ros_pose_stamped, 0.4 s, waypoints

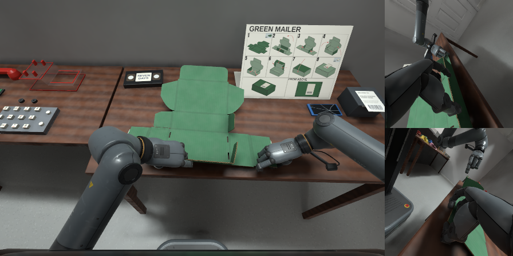R 400 -256 9, -4 30 -95, -15 94 31, 21, tips 17 20 107, 26 72 109, 6 44 75, -13 40 67. L 372 52 120, 37 -5 -93, -1 100 -6, 49, tips 17 -2 124, 28 -90 125, 6 -44 75, -13 -40 67. Base. Head 0 54. Camera 122 -1 638, 58 0 -81, 0 -100 0
right_pose: {position: {x: 0.3997, y: -0.2557, z: 0.0086}, orientation: {x: 0.076, y: -0.985, z: -0.155, w: 0.009}}
right_gripper: {position: 0.0211}
right_thumb: {thumb_x: 0.0174, thumb_y: 0.0203, thumb_z: 0.1069}
right_index: {index_x: 0.0263, index_y: 0.0722, index_z: 0.1091}
right_middle: {middle_x: 0.0056, middle_y: 0.0438, middle_z: 0.0750}
right_ring: {ring_x: -0.0131, ring_y: 0.0400, ring_z: 0.0668}
left_pose: {position: {x: 0.3716, y: 0.0518, z: 0.1195}, orientation: {x: -0.008, y: 0.982, z: -0.028, w: 0.186}}
left_gripper: {position: 0.0485}
left_thumb: {thumb_x: 0.0169, thumb_y: -0.0021, thumb_z: 0.1236}
left_index: {index_x: 0.0275, index_y: -0.0903, index_z: 0.1255}
left_middle: {middle_x: 0.0056, middle_y: -0.0439, middle_z: 0.0751}
left_ring: {ring_x: -0.0131, ring_y: -0.0398, ring_z: 0.0668}
base: {forward: 0.0000, left: 0.0000, turn_left: 0.000}
head: {pan: 0.001, tilt: 0.949}

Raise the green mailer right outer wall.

right_pose: {position: {x: 0.4000, y: -0.2546, z: 0.0076}, orientation: {x: 0.076, y: -0.985, z: -0.157, w: 0.010}}
right_thumb: {thumb_x: 0.0174, thumb_y: 0.0201, thumb_z: 0.1076}
right_index: {index_x: 0.0262, index_y: 0.0720, index_z: 0.1086}
right_middle: {middle_x: 0.0056, middle_y: 0.0438, middle_z: 0.0753}
right_ring: {ring_x: -0.0131, ring_y: 0.0399, ring_z: 0.0672}
left_pose: {position: {x: 0.4290, y: 0.0439, z: 0.1274}, orientation: {x: 0.004, y: 0.993, z: -0.019, w: 0.116}}
left_gripper: {position: 0.0487}
left_thumb: {thumb_x: 0.0165, thumb_y: -0.0028, thumb_z: 0.1236}
left_index: {index_x: 0.0272, index_y: -0.0897, index_z: 0.1254}
left_middle: {middle_x: 0.0056, middle_y: -0.0439, middle_z: 0.0752}
left_ring: {ring_x: -0.0132, ring_y: -0.0398, ring_z: 0.0669}
base: {forward: -0.0001, left: 0.0000, turn_left: 0.000}
head: {pan: -0.017, tilt: 0.951}
